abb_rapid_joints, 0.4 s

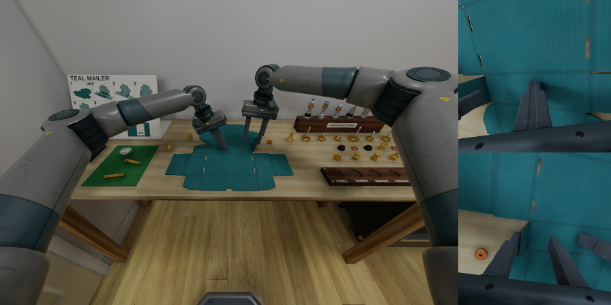R joints 105 24 -102 81 -72 81 -126, 686 -100 59, 0 12 -99, 0 99 12, 52. L joints 91 25 -87 82 103 -72 55, 688 18 16, 1 -41 -91, 1 91 -41, 0. Torso joints 576. Base. Head 0 40. Camera 139 0 451, 76 0 -65, 0 -100 0
T_ROB_R: MoveAbsJ [105.2,24.4,-102.3,81.0,-71.7,80.6,-125.5], vmax, fine, tool0;
T_ROB_R: g_MoveTo 51.8;
T_ROB_L: MoveAbsJ [90.5,24.8,-87.3,81.8,103.2,-72.2,54.9], vmax, fine, tool0;
T_ROB_L: g_MoveTo 0.0;
Set_torso [576.1];
Set_base [0.0,0.0,0.0];
Set_head [-0.1,40.2];

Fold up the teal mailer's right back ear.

T_ROB_R: MoveAbsJ [102.4,23.9,-99.3,80.7,-70.5,76.3,-125.2], vmax, fine, tool0;
T_ROB_R: g_MoveTo 32.7;
T_ROB_L: MoveAbsJ [90.0,24.6,-87.7,81.6,103.0,-72.1,54.8], vmax, fine, tool0;
T_ROB_L: g_MoveTo 0.1;
Set_base [0.1,0.1,0.0];
Set_head [-0.1,40.1];
